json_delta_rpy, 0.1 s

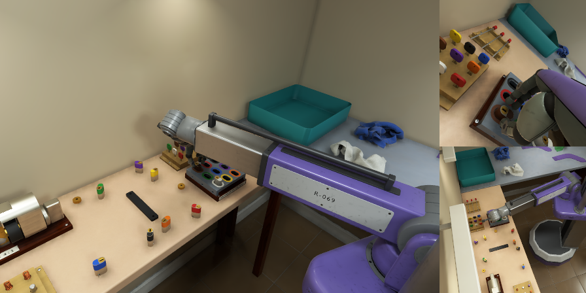R 648 276 78, 0 -2 -100, 38 -92 2, 24, tips 15 28 122, 23 67 123, 7 66 124, -7 29 66, -17 31 57. Base. Camera -134 577 684, 76 -37 -54, -39 -92 8

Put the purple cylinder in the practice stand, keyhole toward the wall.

{"arm": {"position": {"x": 11.5, "y": 22.1, "z": -0.6}, "rotation": {"roll": -0.1, "pitch": 1.2, "yaw": 5.2}, "grip": 0.33, "index": {"index_x": 0.2, "index_y": -1.2, "index_z": 0.0}, "middle": {"middle_x": -1.0, "middle_y": -0.8, "middle_z": -0.2}, "little": {"little_x": 0.0, "little_y": 0.0, "little_z": -2.6}}}
